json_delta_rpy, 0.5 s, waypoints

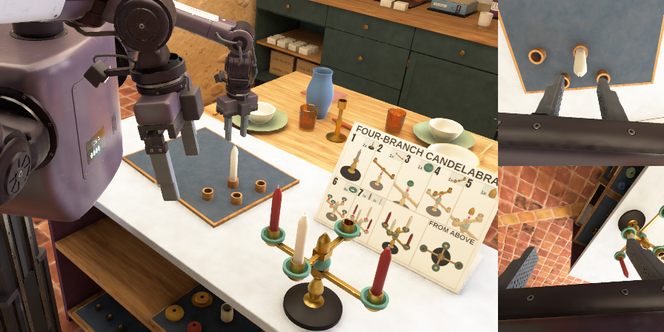R 298 -114 495, 20 0 -98, 0 100 0, 110. L 284 570 192, 0 0 -100, 75 66 0, 40. Base. Camera 446 -691 866, -8 85 -52, 99 13 6

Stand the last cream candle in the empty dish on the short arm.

{"right": {"position": {"x": 0.2, "y": 0.0, "z": 0.0}}, "left": {"position": {"x": -1.1, "y": -1.0, "z": -97.7}}}
